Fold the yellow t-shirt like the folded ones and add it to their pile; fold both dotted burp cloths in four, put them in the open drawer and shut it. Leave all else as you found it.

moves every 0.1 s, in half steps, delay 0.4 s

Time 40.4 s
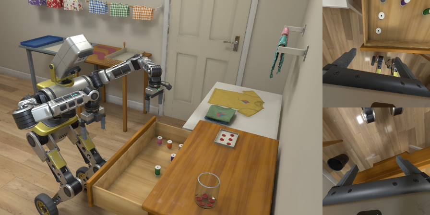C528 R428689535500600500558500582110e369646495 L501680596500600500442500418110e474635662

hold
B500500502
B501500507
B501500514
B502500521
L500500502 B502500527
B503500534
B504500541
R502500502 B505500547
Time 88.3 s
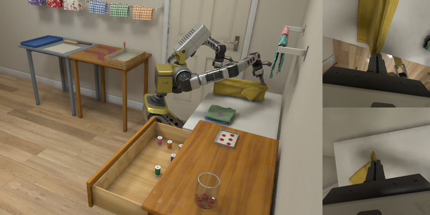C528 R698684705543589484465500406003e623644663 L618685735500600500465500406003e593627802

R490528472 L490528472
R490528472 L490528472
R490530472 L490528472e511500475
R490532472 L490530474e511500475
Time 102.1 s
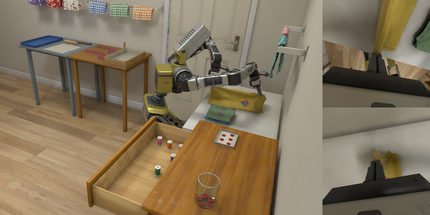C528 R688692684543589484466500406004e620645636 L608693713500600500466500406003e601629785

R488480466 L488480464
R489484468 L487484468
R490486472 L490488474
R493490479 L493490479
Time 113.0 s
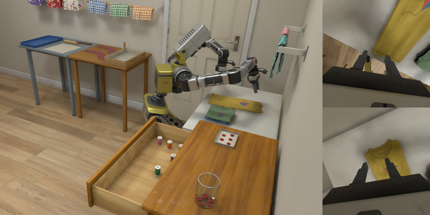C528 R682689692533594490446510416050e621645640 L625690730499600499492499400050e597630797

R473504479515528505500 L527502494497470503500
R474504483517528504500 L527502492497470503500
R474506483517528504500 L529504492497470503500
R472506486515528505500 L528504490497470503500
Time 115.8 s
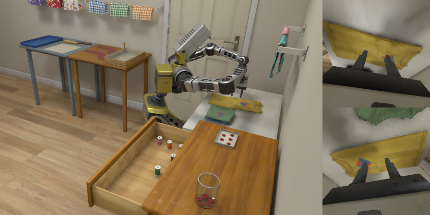C528 R645697685508597523406500533050e604649610 L655697713492597477594500467050e607639775

Re500486498 Le502488502
Re500478498 Le503484503
Re500474498 Le505484503
Re500468498 Le505482503
Re500464500 Le505480503
Re500462500 Le505478503
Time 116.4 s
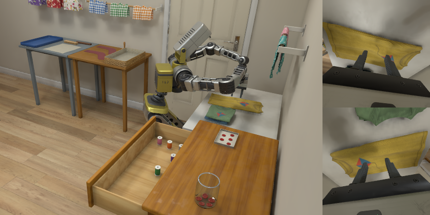C528 R645697685508597523406500533050e604646610 L655697713492597477594500467050e608637775

Re502460502 Le506478501
Re503456503 Le506476501
Re503452505 Le506476501
Re503452505 Le506478499
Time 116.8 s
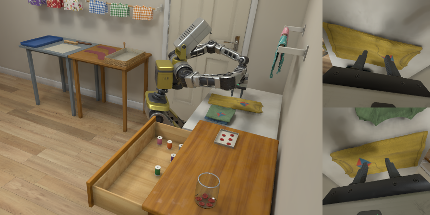C528 R646697685508597523406500533050e605639610 L655697713492597477594500467050e609633776

Re504456507 L500500500e504480499
Re504460507 Le504482499
R500498500e504464507 Le504484499
Re503470505 L500498500e502488500
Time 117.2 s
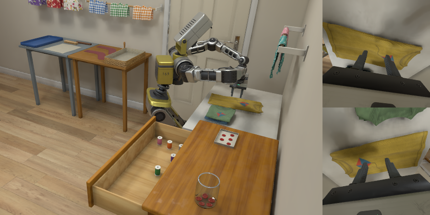C528 R645697685508597523406500533050e605629611 L655697713492597477594500467050e610628775

Re503478505 Le502492500
hold
R500498500
hold
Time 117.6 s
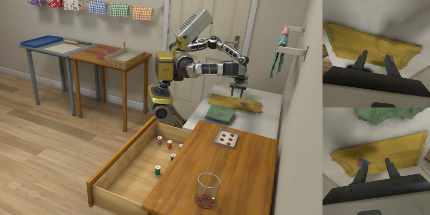C528 R645697685508597523406500533050e607621613 L655697713492597477594500467050e611625775

hold
hold
L500498502
R500500502 B500500498
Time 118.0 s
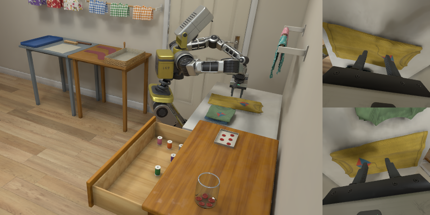C528 R645697685508597523406500533050e607620613 L655697713492597477594500467050e611625775

L500500502 B500500496
R501500504 L499500504500498500500 B500500495
R501498506500498500500 L499500506 B500500494
R502498508 L500500508500498500500 B500500493
R502500510500498500500 L500500510500498500500 B501500491
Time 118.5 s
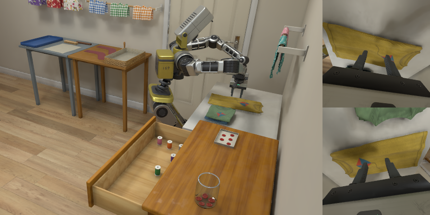C528 R645697684508597523406500534050e606620613 L655697712492597477594500466050e611624775

R503500512500498500500 L501500512500496500500 B501500490
R503500514500496500500 L499500515 B500500488
R503500516500496500500 L500500516500496500500 B500500487
R502500518500496500500 L500498518500496500500 B500500486
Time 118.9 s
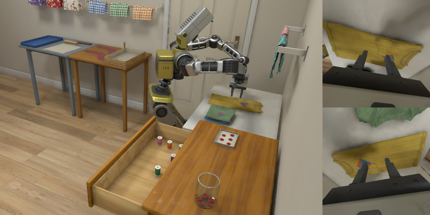C528 R645697683509597522406500534050e605620613 L655697712492597477594500466050e612624775

R504500520500494500500 L499500523500494500500 B501500485
R505500521500494500500 L499500525500494500500 B501500483
R505500523500494500500 L499500525500494500500 B501500482
R506500525500494500500 L500500529500494500500 B500500481
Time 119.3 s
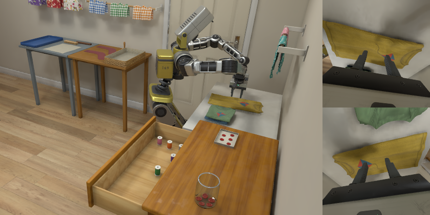C528 R645697683509597522406500535050e604620613 L655697710491597477594500465050e615623775

R506500527500492500500 L499500531500494500500 B500500481
R507500529500492500500 L499498533500492500500 B501500480
R507500531500492500500 L499500533500492500500 B501500479
R509500533502492500500 L500500535500492500500 B501500478
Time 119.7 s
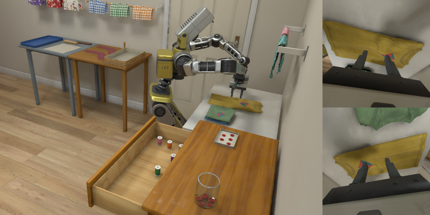C528 R644697682509597522407500536050e602619613 L655697710491597477593500464050e617622776

R507500533502492500500 L500500535500492500500 B501500477
R507500533500492500500 L500500537500490500500e492486530 B501500476
R508500535500490500500 L498500539500490500500e492486530 B501500476
R508498537500490500500 L498500539500490500500e491490535 B500500476
